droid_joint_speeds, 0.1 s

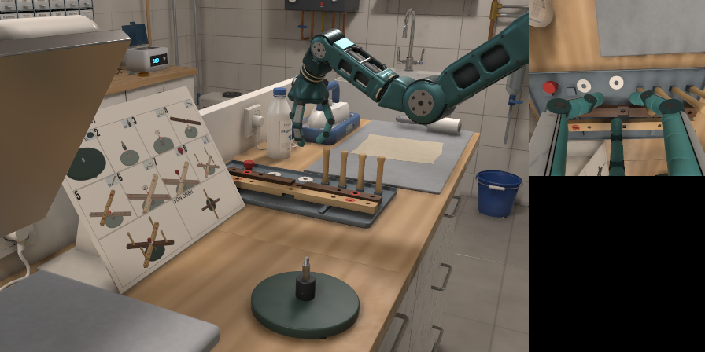R joints -11 44 73 -13 -79 -162, 651 87 120, 0 0 -100, -99 16 0, 45, tips 0 -31 152, 27 15 153, -27 15 153. Torso joints 709. Base. Camera -286 1013 481, 72 -61 -33, -64 -77 1

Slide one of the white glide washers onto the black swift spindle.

[0.00, 0.00, 0.01, 0.00, -0.01, 0.00, 0.70, 0.000, 0.000, 0.000, 0.000, 0.000, 0.000, 0.000, 0.000, 0.000, -0.096, 0.000, 0.000, 0.00]
